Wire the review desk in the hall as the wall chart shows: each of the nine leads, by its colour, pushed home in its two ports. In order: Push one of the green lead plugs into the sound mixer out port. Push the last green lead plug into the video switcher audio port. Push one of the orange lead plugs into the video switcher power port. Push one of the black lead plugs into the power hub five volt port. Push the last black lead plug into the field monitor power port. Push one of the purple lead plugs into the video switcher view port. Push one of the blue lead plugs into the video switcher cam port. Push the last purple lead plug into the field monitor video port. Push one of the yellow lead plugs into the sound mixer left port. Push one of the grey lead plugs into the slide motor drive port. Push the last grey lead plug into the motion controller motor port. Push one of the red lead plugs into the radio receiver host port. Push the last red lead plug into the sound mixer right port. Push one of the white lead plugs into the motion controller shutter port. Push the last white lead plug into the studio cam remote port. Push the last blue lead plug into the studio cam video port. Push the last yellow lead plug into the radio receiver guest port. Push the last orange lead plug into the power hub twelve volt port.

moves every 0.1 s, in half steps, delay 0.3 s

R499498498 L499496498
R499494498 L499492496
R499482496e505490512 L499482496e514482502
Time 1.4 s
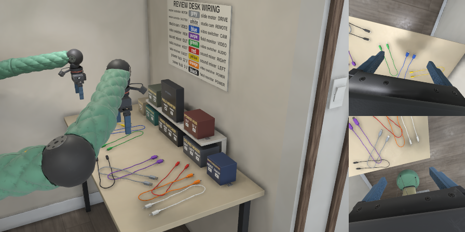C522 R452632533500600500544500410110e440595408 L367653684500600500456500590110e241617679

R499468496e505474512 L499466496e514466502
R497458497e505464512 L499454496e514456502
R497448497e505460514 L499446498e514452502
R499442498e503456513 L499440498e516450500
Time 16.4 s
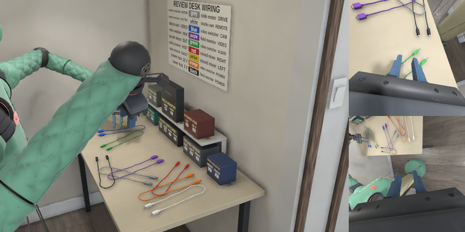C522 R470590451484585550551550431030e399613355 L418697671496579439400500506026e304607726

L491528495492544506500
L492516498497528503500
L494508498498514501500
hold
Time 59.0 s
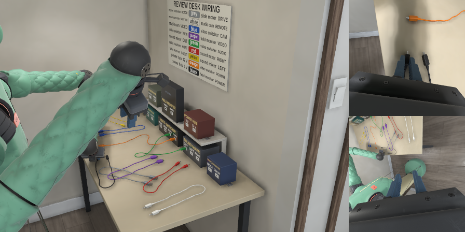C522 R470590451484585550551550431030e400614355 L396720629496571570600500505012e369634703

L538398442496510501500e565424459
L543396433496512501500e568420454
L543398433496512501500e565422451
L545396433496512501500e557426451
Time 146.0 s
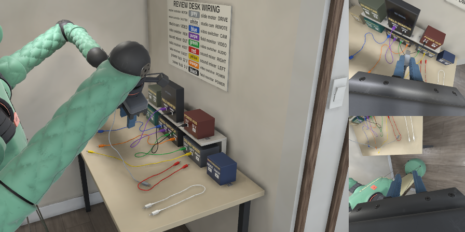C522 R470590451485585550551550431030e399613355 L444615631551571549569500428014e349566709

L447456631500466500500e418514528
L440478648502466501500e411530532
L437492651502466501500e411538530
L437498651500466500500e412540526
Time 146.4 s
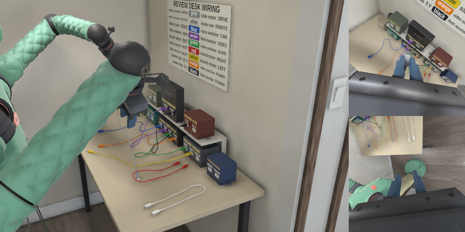C522 R470590451484585550551550431030e399613355 L436595653537571560585500448014e332559712

L439504651502468501500e415544523
L450520642502478501500e423550519
L463542633502490499500e426556515
L480572621502504499500e430564514
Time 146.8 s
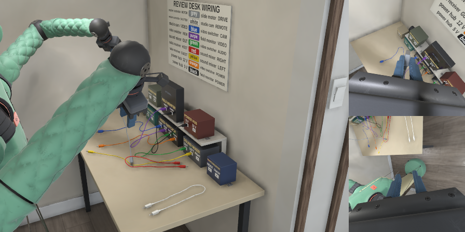C522 R470589451485585550551550431030e399613355 L422594686521571567596500471014e310567719

L493596610500518500500e433566511
L504616602500526500500e436566508
L512622596502532499500e445564504
L514630595502534499500e446560502
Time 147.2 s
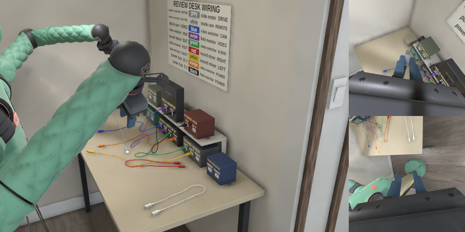C522 R470590451485585550551550431030e399613355 L416606714518571568597500474014e292579723

L512630594501534498500e451552499
L511628592501534498500e461544498
L509628589501536498500e474534497
L505630588501536498500
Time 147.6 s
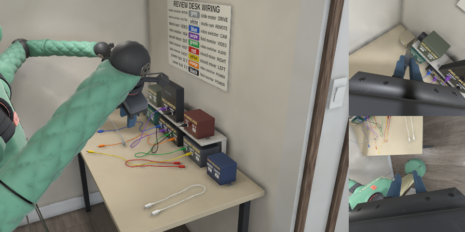C522 R470590451485585550551550431030e399613355 L419633735533571563588501453014e278593724

L502630587501536498500
L498630584501536498500
L497628582501534498500
L504628586501532498500e540512506
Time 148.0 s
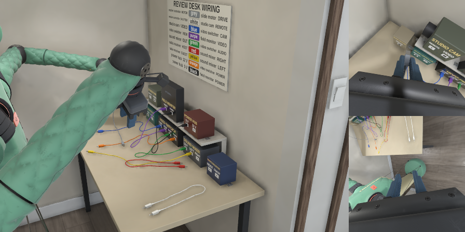C522 R470590451485585550551550431030e399613355 L420658753546571554576500435014e270601723

L518616581501530498500e567506512
L529602570502524499500e586508512
L533586554502516499500e592516512
L532568535502510501500e577528506
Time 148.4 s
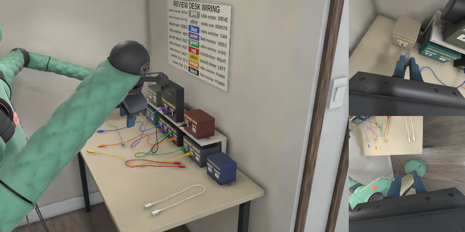C522 R469589451485585550551550430030e399613355 L422690774560570539555499416014e272606723

L524554519
L514536508
L508520502501500498500
hold
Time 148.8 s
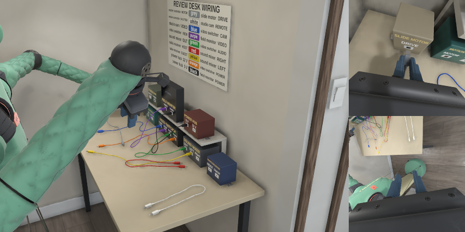C522 R470590452484585550551550431030e399613355 L428708785563570533546500411014e288610726

L501500498
hold
hold
hold
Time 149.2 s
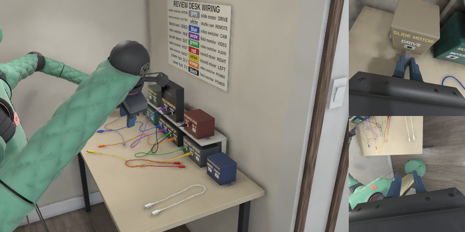C522 R470589451485585550552550431030e399613355 L430712786564569533546500411014e292612726

hold
L499498498
L499498496
hold
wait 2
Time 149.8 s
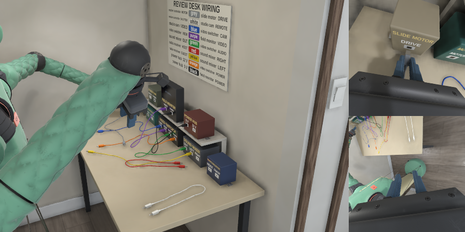C522 R470589451485585550551550431030e399613355 L430713786564570533545500411014e293612726

L502496501
L511496505
L518496509
L522496512
L520496510
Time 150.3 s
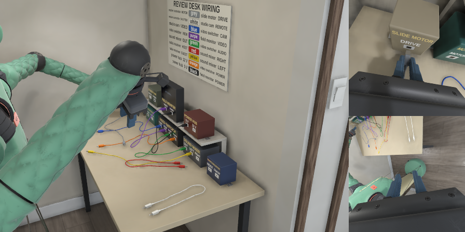C522 R470589451485585550551550431030e399613355 L430713786564570533545500411014e293612726

L516496508500500500500
hold
L509496506
hold
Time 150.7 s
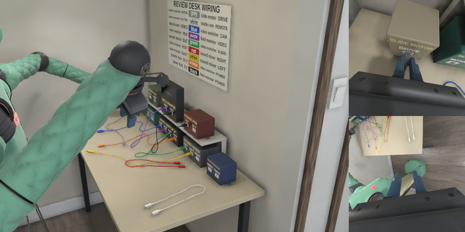C522 R470589451485585550552550431030e399613355 L434713788564570532545500411014e298612726

L511496507
L511496507
L509496505
hold
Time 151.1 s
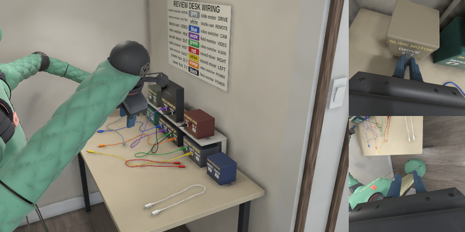C522 R470589451485585550552550431030e400613355 L435713788563571532545500411014e299612726

hold
hold
L500498500501500498500
L500496500502500499514
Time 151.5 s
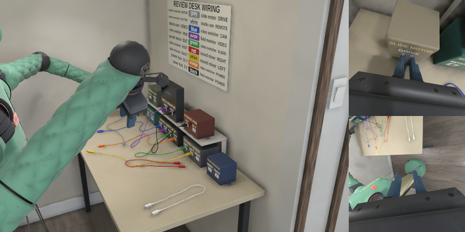C522 R470589451485585550552550431030e400613355 L435713789563571531545500411014e300613726

hold
hold
L501498498501500498500
L497494497
L488486493
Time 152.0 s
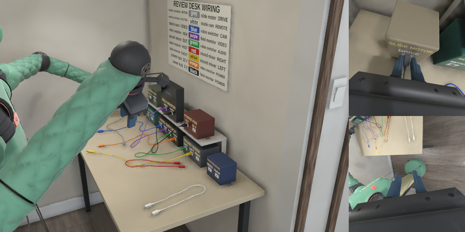C522 R470590451485585550551550430030e399613355 L436712789563570532545500411028e299612726

L476476488
L461460475499504502500
L452446456497510503500
L450436433496522507500
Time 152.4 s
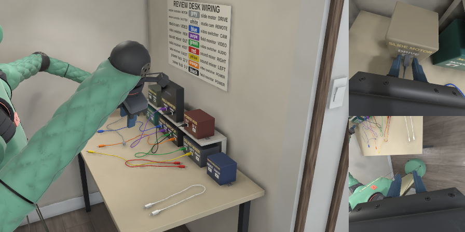C522 R470589451485585550551550431030e399613355 L435712788564570532545500411028e298612726

L455438412494534513500
L473452393495548517500
L489470385496558522500e490490499
Re506490502 L501484378497566520500e514490502
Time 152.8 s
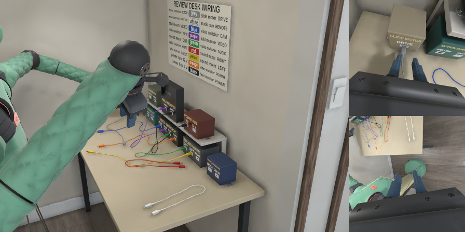C522 R469589451485585550551550431030e399613355 L426702779564572526538500407028e282609725

L507494372499572518500
L505498363501576513500
L501496364498574506500
L497502365496574499500
